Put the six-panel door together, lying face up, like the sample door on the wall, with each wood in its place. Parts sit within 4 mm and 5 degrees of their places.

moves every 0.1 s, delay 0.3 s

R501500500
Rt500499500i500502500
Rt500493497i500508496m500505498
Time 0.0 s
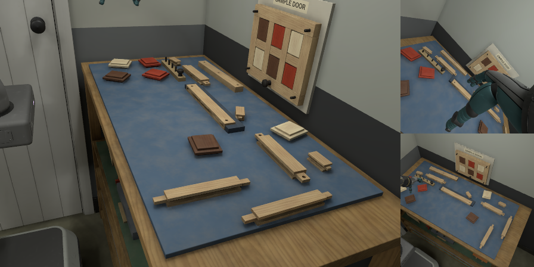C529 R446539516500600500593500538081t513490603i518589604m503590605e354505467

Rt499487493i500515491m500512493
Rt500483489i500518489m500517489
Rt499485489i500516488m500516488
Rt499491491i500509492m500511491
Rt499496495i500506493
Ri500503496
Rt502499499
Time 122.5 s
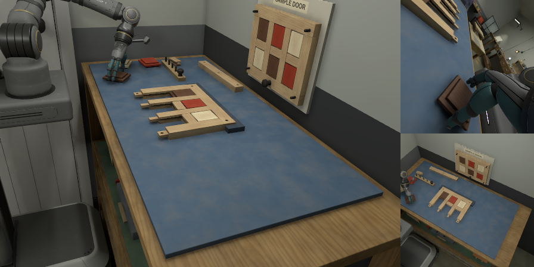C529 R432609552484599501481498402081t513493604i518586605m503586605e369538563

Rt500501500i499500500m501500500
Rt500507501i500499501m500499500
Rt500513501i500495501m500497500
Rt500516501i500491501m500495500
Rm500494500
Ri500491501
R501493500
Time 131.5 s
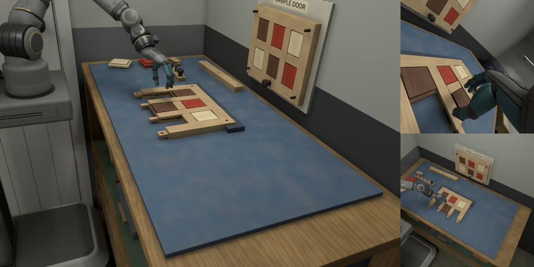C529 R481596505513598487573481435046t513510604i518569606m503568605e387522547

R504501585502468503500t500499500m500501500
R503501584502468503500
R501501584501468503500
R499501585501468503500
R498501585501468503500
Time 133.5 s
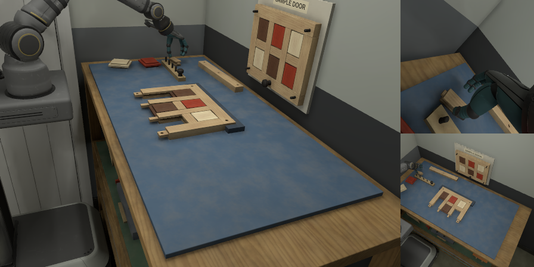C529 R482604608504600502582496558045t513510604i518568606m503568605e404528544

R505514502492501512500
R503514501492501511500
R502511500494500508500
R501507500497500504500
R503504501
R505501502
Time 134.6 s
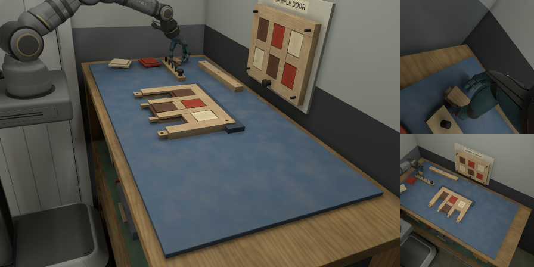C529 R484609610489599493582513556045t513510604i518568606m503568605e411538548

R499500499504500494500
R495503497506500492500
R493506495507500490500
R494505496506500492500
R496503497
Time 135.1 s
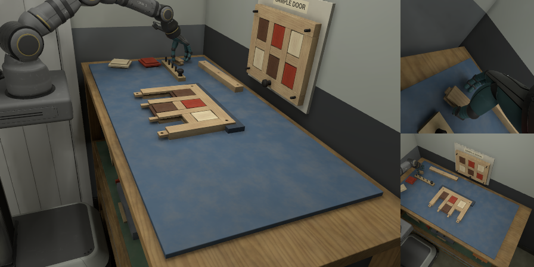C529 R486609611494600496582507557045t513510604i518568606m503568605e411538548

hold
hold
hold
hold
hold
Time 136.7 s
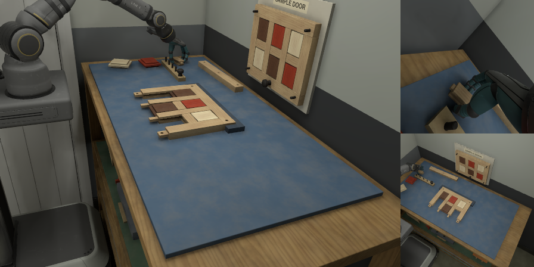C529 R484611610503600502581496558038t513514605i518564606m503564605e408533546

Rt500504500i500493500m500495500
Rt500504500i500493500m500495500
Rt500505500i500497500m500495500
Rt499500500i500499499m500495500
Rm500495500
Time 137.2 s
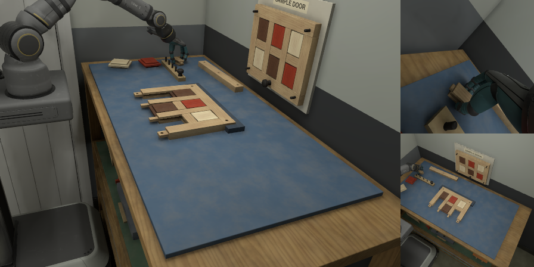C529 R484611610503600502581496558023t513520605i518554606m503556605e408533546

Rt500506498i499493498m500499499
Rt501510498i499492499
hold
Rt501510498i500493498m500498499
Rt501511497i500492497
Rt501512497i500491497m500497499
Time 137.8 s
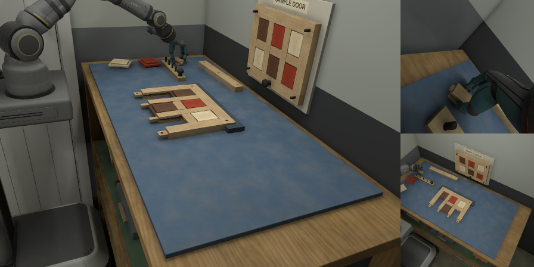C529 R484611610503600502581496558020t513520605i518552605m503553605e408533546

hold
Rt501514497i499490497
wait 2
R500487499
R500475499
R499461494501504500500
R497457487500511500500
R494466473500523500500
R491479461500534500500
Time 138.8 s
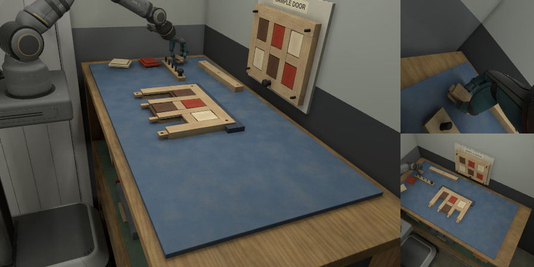C529 R484607610503600502581496558018t513522605i517552606m503553605e407532546

R489491451500543500500
R489496446500547500500
R489497444500549500500
R489498444500549499500
R488498444499549499500t501514496i500489496m500496498
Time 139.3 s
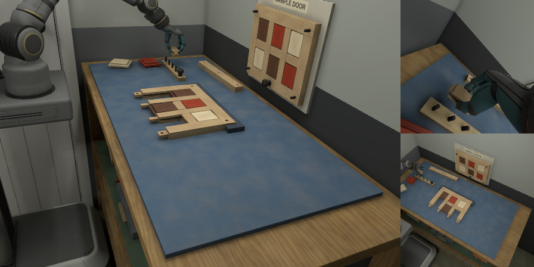C529 R481597598504600501597496524018t513522605i517552606m503553605e395524547

R488499444499549499500
R488499444499549500500
R488500444499549500500
R488500444499549500500
R488501444499549500500
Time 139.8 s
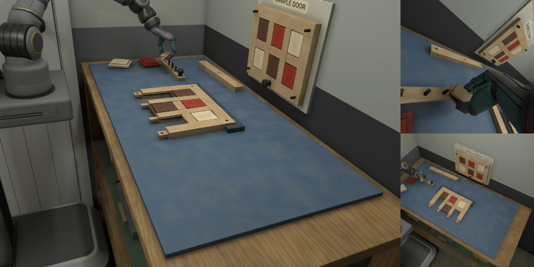C529 R475596576504600499591496459018t513521604i518551605m503553605e382525552

R488500444499548501500
R488500444499548501500
R488500444499548501500
R488500444499549501500
R488500444500549501500
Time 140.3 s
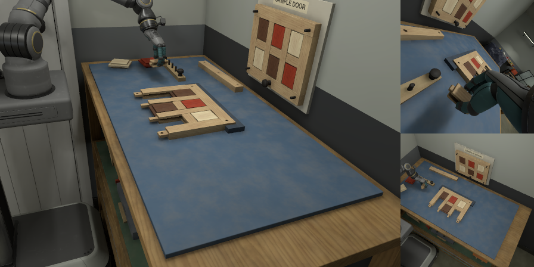C529 R470596556503600497552496415018t512521604i518551605m503553605e381528555

R488500444500549500500
R488500444500548500500
R488500445499548501500
R488500444500548501500e533509492
R488500445500547501500
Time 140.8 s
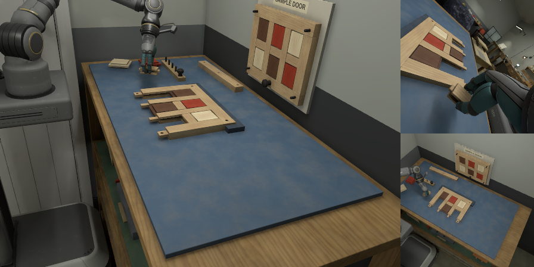C529 R464596532500600496481496402018t512521604i518551605m503553605e390531555

R488500445500547500500
R489502448500545500500
R492512457500538501500
R495523468500529501500
R498530482500517501500
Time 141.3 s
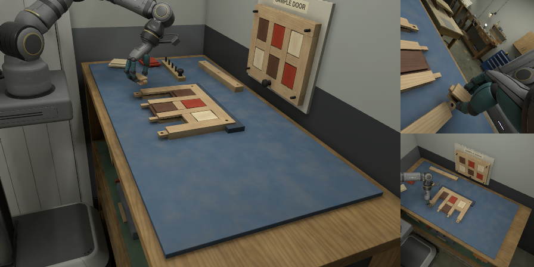C529 R458597511497600498425496434018t512521604i518551605m503553605e402534551

R501531491
R502528498
R503523500t503515496m500497499
R502516500
hold
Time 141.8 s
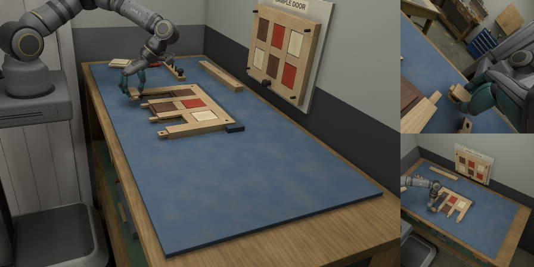C529 R456606500495600499408495461018t512521604i518551605m503553605e413539546

hold
R500500500500500499500
hold
hold
hold
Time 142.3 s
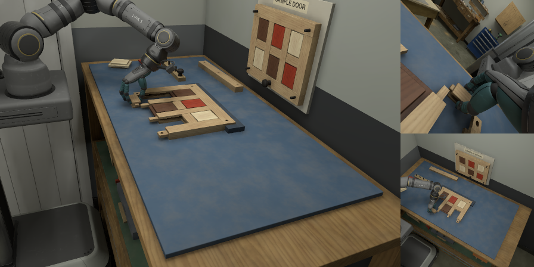C529 R457611500496600499408495462018t513521604i518551605m503553605e415542546

R501500501
R501500502
R502500503
R504500503
R505500503t501514496i499489496
R506500503
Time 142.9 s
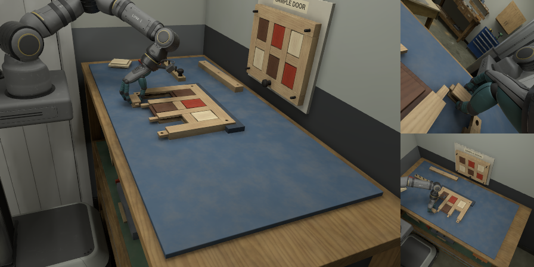C529 R457611501496600499408496462018t513521604i518551605m503553605e415541547

R506500503
R507500503
R507500503500499500500
R507500502
R506500502
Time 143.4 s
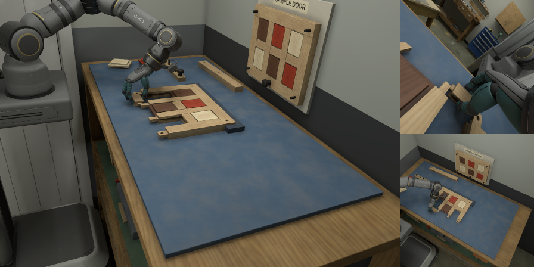C529 R459611502496600499408496462018t513521604i518551605m503553605e416542546

R506500502500500500500
R506500503
R506500503
R506500502
hold
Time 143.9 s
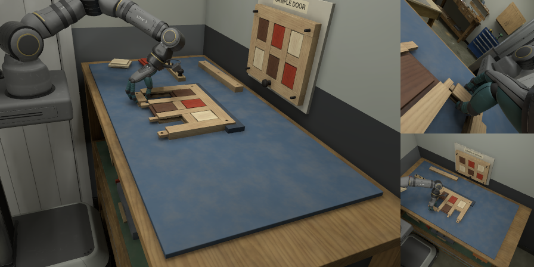C529 R461611503496600498408496461018t513521604i518551605m503553605e417543546

hold
hold
hold
R505500502t501507499i500494499m500498500
R510500505t500499500i500499500m500499500
R515500507i500501500m500501500
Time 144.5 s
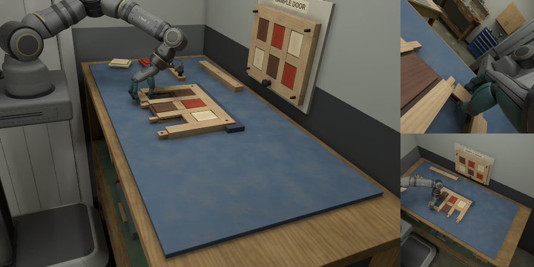C529 R463611504496600498408496461018t513521604i518551605m503553605e418544545

R518500508501500498500t500499500i500501500m500502500
R520499508503500493500t500499500i500502500m500503500
R521498508506500488500t500497500i500503500m500504500
R520497508508499483500t500492500i500513499m500509500
R519496508509499481500t500490500i499517499m500511500
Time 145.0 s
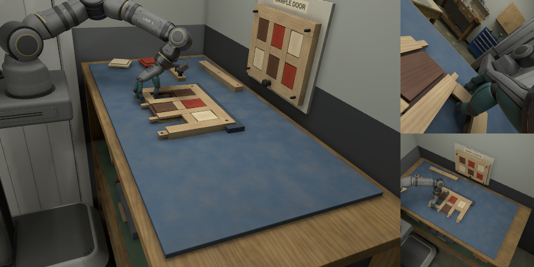C529 R468611506497600499408497461022t513519604i518553606m503554605e420546544

R517495507510499479500t500494500i499517498
R517496507510499480500t500498500i499507499m501506500
R520497508508499483500i500499500e492490501
R524498510506500487500m501502500
R525499510i500497501
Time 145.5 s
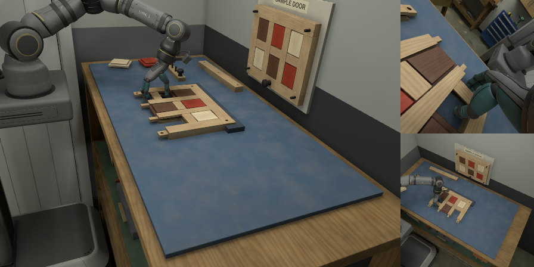C529 R476610509520597509411522461045t513511605i517571605m503566605e418541543

R522499509502500496500
R515500506i500499500
Rm499499500
hold
hold
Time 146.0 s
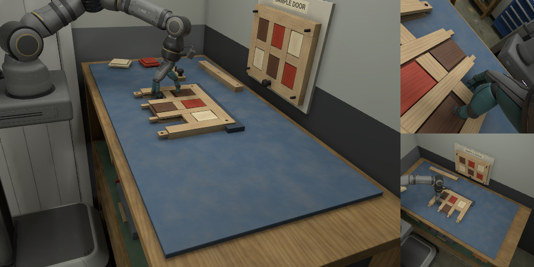C529 R485609513534593515415537463045t513511605i517568605m504568605e417540542

hold
R497490498t500494500i501506500m500506500
R493479497t500488500i501513500m500513500
R493463499500497500500t500484500i500518500m500518500
R495454505500492501500t500482498i500514499m500517499
R497461518499480502500i500510498m500511499
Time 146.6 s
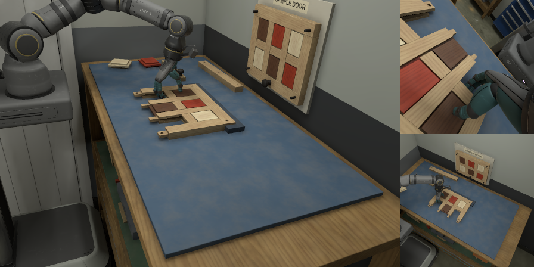C529 R486608513534593515415538463046t513510605i518569605m503569605e418540542

R498476531498468503500
R498490542497458503500
R497498547497453503500
R497500548496452502500i500503499e480499517
R495501547496452502500e478499517
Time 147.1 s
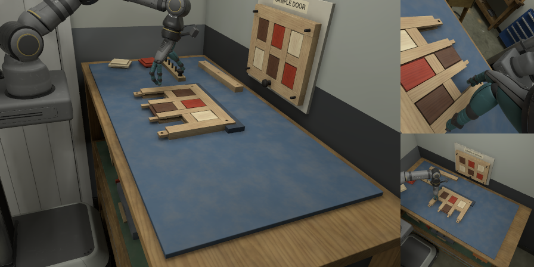C529 R484594519528593522425536444081t512489603i518587605m503590604e413534542

R494502546496452501500
R493502545496451501500
R492501544496451500500
R491501543495451500500
R489501542495452499500
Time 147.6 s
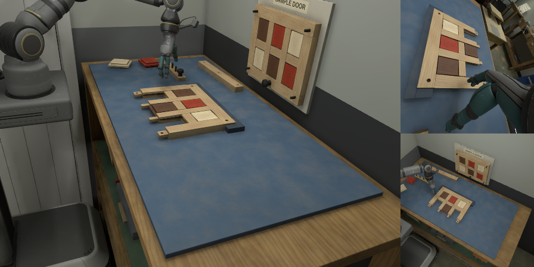C529 R483594538508595529476530408081t512489603i518590604m503590604e406533548

R487502540496452499500
R485502538496452498500
R483501536497452497500
R481501535497452497500
R480501533497452496500
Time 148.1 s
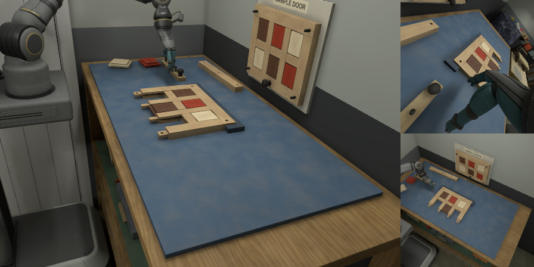C529 R478595555490597522539524411081t512488603i518590604m503590604e396529551

R477502531498452496500
R475502528498451496500
R472501526499451496500
R471501525499451496500
R469501523500452495500
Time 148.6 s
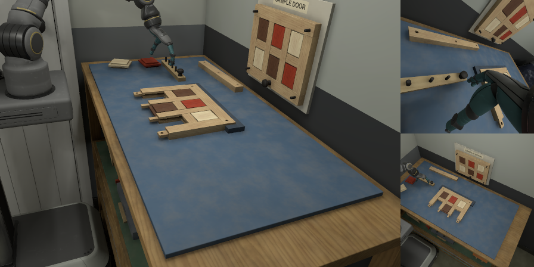C529 R471596569485599508587517454081t512488603i518590604m503590604e385522548

R467501521501452495500
R465501518502452496500
R463501516502452496500
R462501514502452496500
R461501513503452496500
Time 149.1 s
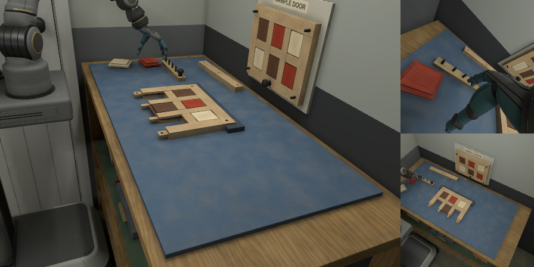C529 R459597579489599498598511519081t512488603i518590604m503590604e380513536

R461501511503451497500
R460501510504451497500
R459501509504451498500
R459501510505452498500
R462505509505456499500
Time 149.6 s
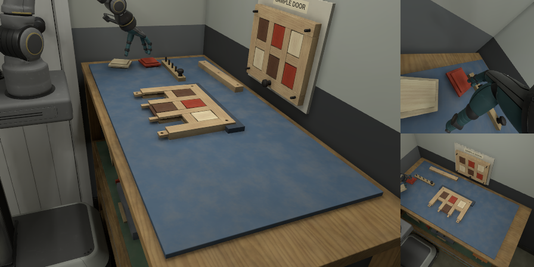C529 R444598585496600496565505576081t512488603i518590604m503590604e381508521

R467510508505462500500
R477516505504473501500
R487519503502484501500
R495515501501492500500
hold
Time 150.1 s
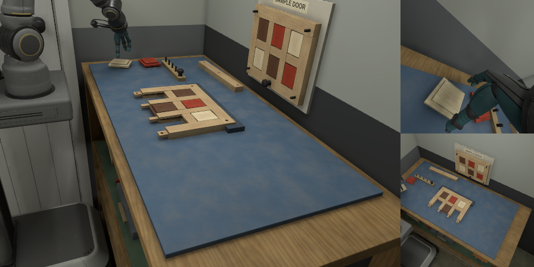C529 R430599588501600500515500599081t512488603i518590604m503590604e382507518

R500503499
hold
hold
hold
R501509501t500504502i500495502m500496501
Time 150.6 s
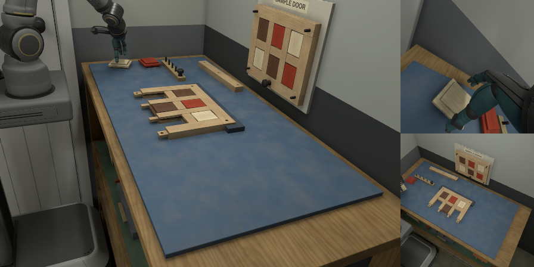C529 R426604589500600502500498600081t512488603i518590604m503590604e385508521

R501517501500501501500
R500521501
R500518500t500503501i500496500m500495500e506504513
R500511499m500495500
R501506499t500503500i500497499m500495500
Rt500505500i500496500m500495500
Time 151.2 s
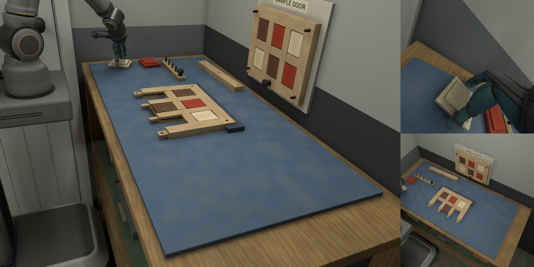C529 R426608590500600502501498600081t512492604i518586605m503587605e387509523

Ri500495500m500495500
Rt500504500i500494500m500495500
Ri500498500m500499500
Rt500509502i500496501m500499500
Rt500515502i500493501m500497500
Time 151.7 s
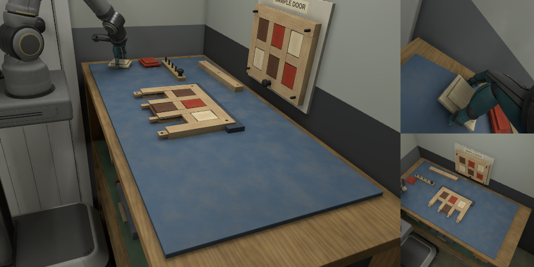C529 R426611590500600502501498600071t513497604i518580605m503580605e387510526

Rt500516502i500491501
Rm500495500
R500493500t501514501i499490501
R500481500
R506471493500499500500
R517466481500497500500
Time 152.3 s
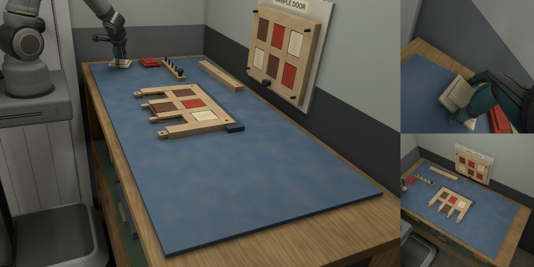C529 R426611590500600502501498600068t512499605i518579605m503580605e387510526

R530472466500494500500
R541482451500492500500
R546492441500490500500
R546497434500489500500
R541499429500489500500
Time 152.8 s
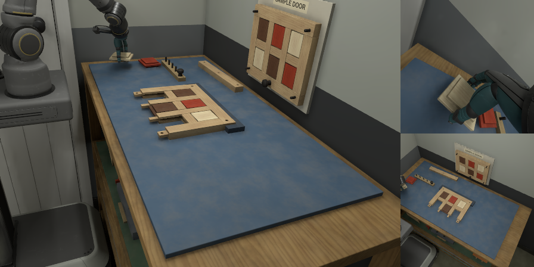C529 R430602585500600502498498600068t513499605i518579606m503580605e385508520

R535500425500489500500
R528500422500489500500
R521500420500490500500
R514500419499490500500
R508500418499490500500
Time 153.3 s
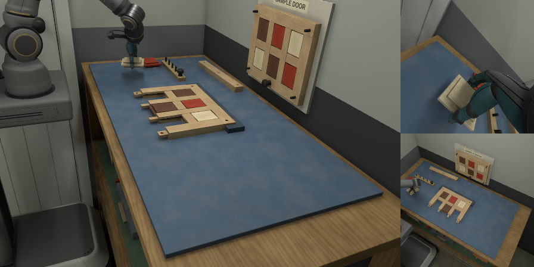C529 R446600559500600502484498599068t513499605i517579606m503580605e391509518

R503500418499490500500t499513501
R499500418500491500500e517507490
R496503420500491501500
R495507426500492501500
R496515440499493500500
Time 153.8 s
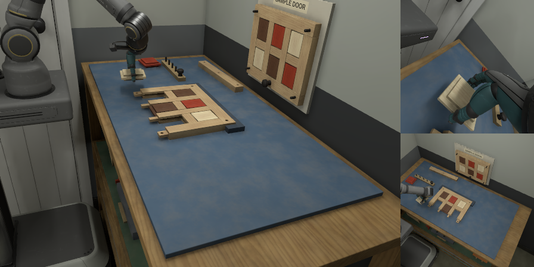C529 R451600527500600502470498595068t513499605i517579606m503580605e397511513

R499523460
R501528479
R503527493
R503521499
hold
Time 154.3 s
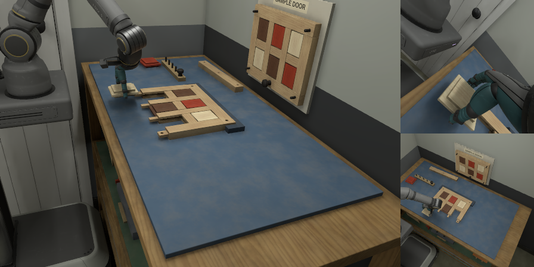C529 R448604500499600503460497592068t512499605i517579606m503580605e406515509

R501505500
hold
hold
hold
R502500501
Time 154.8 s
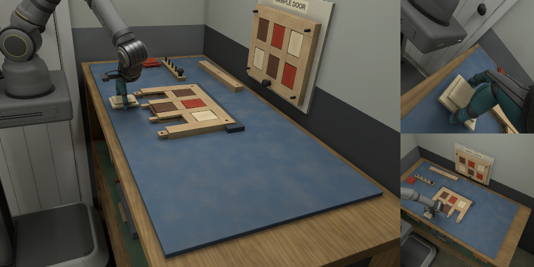C529 R449611498499600502460498591068t512499605i517579606m503580605e411518509

R504500501
R506500502t501513501
R507500503
R507500503
R507500503
R507500503
R507500503
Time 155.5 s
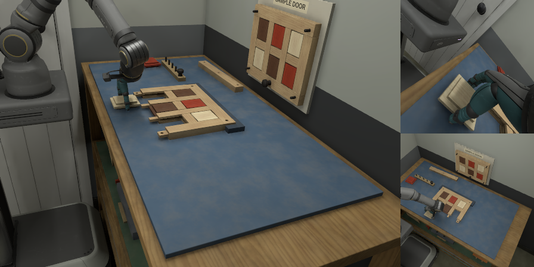C529 R450611498499600502460498592068t512499605i517579606m503580605e412519509

R506500503
R506500503
hold
hold
hold
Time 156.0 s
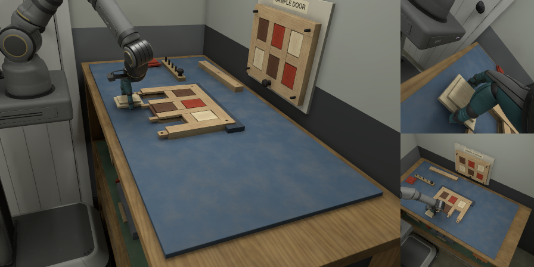C529 R453611499499600502460498592068t513499605i517579606m503580605e413520509

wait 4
R500500501
hold
hold
R502501501t500507500i500495500m500497500
R503501501t500501500i500501500m500500501
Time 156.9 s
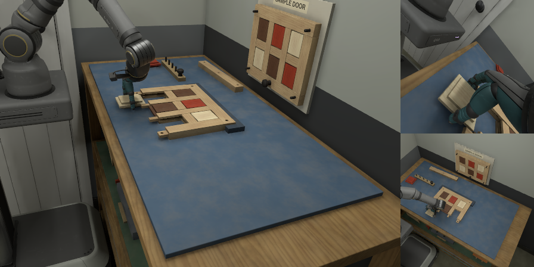C529 R454611500500600502460498592068t512499605i517579606m503580605e413520509

R504501501t500499500m500501500
R503500501t500499501i500502501m500502500
R497499498502500502500t500498500i500502500m500502499
R490498494505500503500t500498500i500502500m500503500
R482496489509500504500t500494498i500506499m500507500
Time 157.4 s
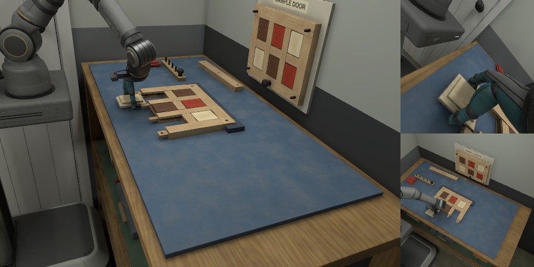C529 R454612500500600502460498591072t513497605i518581605m503581606e414520509

R476494486512500505500
R471493484513500506500t501495498e502501488
R469494485512500506500t501498500
R472496495508500505500
R477498508
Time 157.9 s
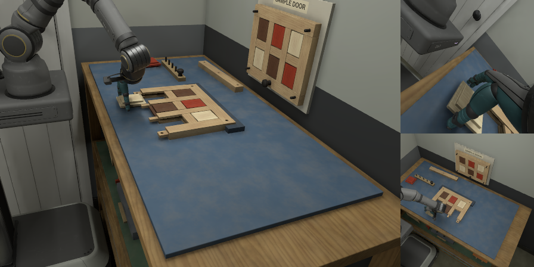C529 R449610497495599512460488591081t512491603i518588605m503588605e414520507

R483499520
R488499527
R496499526
R504499523
R515500519
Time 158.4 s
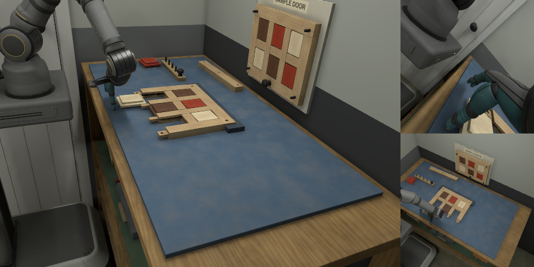C529 R439609499491597520461478589081t513490603i518588605m503588605e412519505

R523500516501500500500
R529500516
R532500516t499501500
R534500516
R533500516e516515508
